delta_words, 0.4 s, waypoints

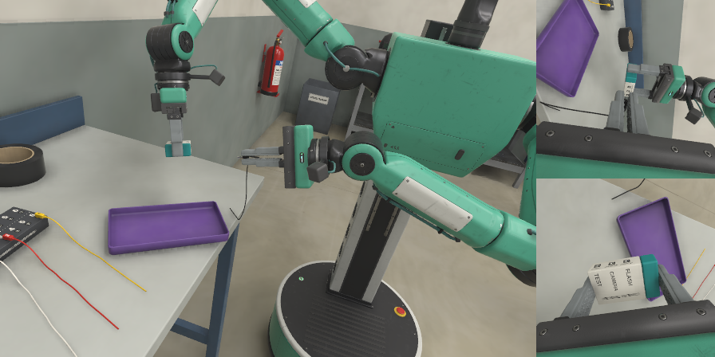R -140 318 657, 18 94 -28, 17 -31 -94, 79. L 10 277 579, -93 29 24, -20 -92 34, 6. Camera 447, 8 48 87, 99 -17 0

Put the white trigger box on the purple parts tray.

R right 80 up 16 near 44 tipaway 3 cw 27 tipright 10 close 10 L right 0 close 6
